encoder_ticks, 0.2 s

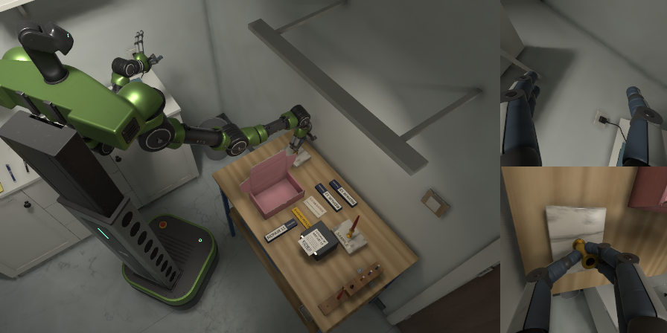R joints 34 40 44 5 -62 166, 590 -558 71, -27 11 -96, -89 35 29, 4, tips 0 -12 144, 12 10 146, -12 10 146. L joints -3 5 127 1 -76 30, 657 230 410, 97 26 2, 13 -41 -90, 126, tips 0 75 145, 12 -74 147, -12 -74 147. Torso joints 701. Base. Camera -420 -827 1467, 49 26 -83, 40 -91 -5
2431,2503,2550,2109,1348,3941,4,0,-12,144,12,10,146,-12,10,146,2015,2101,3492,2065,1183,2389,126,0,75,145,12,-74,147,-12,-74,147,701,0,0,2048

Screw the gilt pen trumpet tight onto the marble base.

2431,2504,2549,2109,1348,3936,0,0,-5,142,12,6,144,-12,5,144,2015,2101,3493,2065,1184,2389,126,0,75,145,12,-74,147,-12,-74,147,701,0,0,2048
